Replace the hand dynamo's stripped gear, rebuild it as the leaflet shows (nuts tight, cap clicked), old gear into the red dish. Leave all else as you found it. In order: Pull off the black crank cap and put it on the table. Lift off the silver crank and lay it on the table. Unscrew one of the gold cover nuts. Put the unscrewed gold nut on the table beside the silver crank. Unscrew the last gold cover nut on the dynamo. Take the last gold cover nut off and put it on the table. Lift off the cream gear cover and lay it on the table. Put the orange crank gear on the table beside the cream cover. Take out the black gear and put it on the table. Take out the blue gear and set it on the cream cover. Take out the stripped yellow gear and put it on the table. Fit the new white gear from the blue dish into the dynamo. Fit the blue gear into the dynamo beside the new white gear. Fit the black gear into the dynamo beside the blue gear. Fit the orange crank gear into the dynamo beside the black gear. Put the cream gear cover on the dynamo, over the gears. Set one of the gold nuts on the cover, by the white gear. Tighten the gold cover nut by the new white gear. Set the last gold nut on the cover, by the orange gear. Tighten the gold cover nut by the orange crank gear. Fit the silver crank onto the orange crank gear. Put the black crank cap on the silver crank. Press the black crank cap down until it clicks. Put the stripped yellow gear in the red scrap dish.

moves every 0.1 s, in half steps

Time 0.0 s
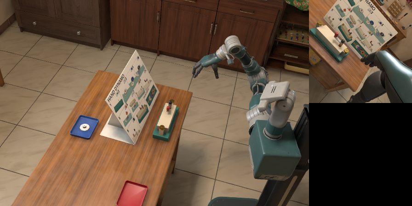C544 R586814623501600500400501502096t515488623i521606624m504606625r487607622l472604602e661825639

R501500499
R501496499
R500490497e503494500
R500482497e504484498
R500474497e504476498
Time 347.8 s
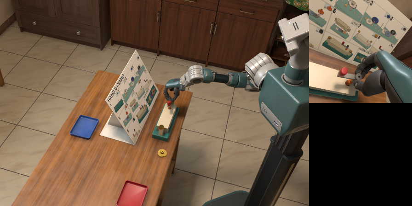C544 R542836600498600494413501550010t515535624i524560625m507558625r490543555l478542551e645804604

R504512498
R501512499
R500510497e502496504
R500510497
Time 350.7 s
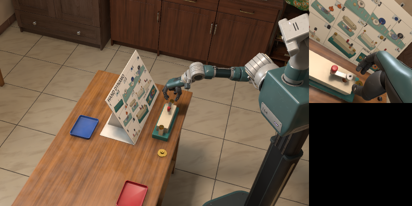C544 R544839604499600493405501532032t515524624i524570625m507571625r490541560l478541554e650794613

R514510567500422503500l500500503e500394576
R511512559500430503500l500500502e484424553
R511516556503434503500i500501500e473462529
R511522559504432504500e463512504
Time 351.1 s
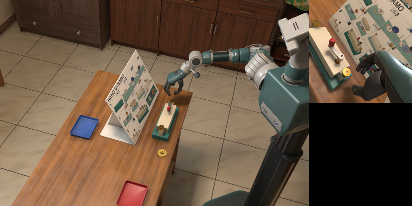C544 R547842620502600494404500472033t515523624i524570625m507571625r490540566l478539559e648777625

R511526559503430503500l501500501e450546486
R512530558503426503500e433536496
R512536566506414503500e407508512
R516542577507404501500
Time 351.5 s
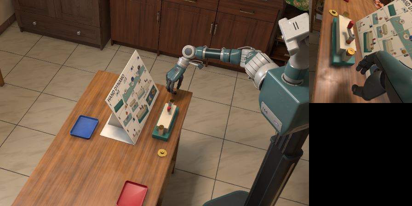C544 R550849633502600496432499426033t515523624i524571625m507571625r490540566l479539560e635783625

R516538574506410503500
R515530563506424503500
R511518541506450503500
R506504517504478501500
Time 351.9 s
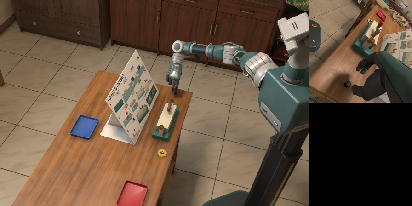C544 R552855646500600499479499402033t515523624i524571625m507571625r490540566l479539560e615780627

hold
R504498498501498499500
R503500497
hold
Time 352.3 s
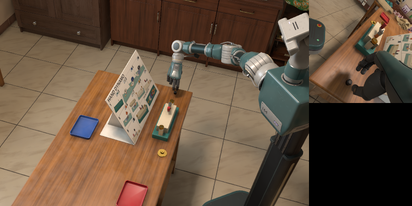C544 R552855647500600500482500402033t515523624i524571625m507571625r490540566l479539560e613779627

hold
hold
hold
R503496497
hold
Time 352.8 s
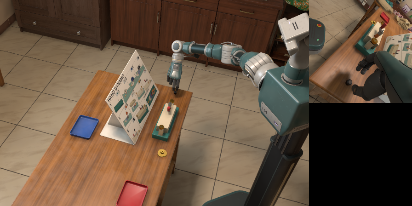C544 R552856647500600500482500402033t515523624i524571625m507571625r490540566l479539560e614779627

hold
R501498496
hold
R501504496500504500500
R501518499500512500500
R503534500500520500500
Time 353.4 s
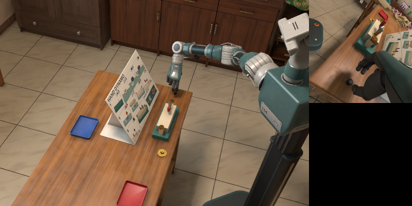C544 R552858647500600500477500403033t515523624i524571625m507571625r490540566l479539560e614780626

R501544501500524500500
R503548500500522500500
R501540499
R503526497501504501500
